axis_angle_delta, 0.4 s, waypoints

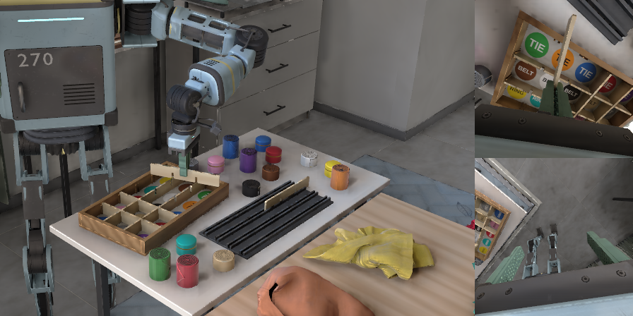R 385 -197 371, 0 0 -100, 0 -100 0, 110. L 374 314 106, 0 0 -100, 84 -54 0, 4. Base. Camera 2035 0 1025, -86 24 -46, 25 97 3

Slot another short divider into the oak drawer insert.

right position: 0.0 0.0 0.0
left position: 0.0 -5.3 -1.7; rotation: -0.01 -0.01 -1.00 14.1; gripper: 0.0
base: 0.0 0.0 0.0
